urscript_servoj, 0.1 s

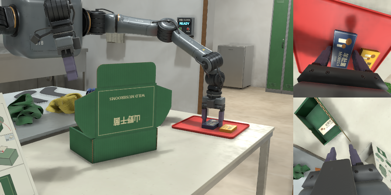R joints 118 37 -110 97 -72 21 95, 541 -177 296, 11 17 -98, 84 -54 0, 43. L joints 88 53 -124 56 -58 18 28, 520 561 20, 0 0 -100, 94 33 0, 68. Torso joints 397. Base. Camera 1584 -776 465, -74 65 -19, 65 76 3
servoj([2.0558, 0.6507, -1.9218, 1.7002, -1.2543, 0.3597, 1.6547]) # right
rq_move(137) # right
servoj([1.5335, 0.9163, -2.1657, 0.9742, -1.0206, 0.3128, 0.4943]) # left
rq_move(71) # left
set_torso([0.397])
set_base([0.000, 0.000, 0.0000])

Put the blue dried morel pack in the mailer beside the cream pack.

servoj([1.5328, 0.9161, -2.1657, 0.9727, -1.0198, 0.3132, 0.4941]) # left
rq_move(79) # left
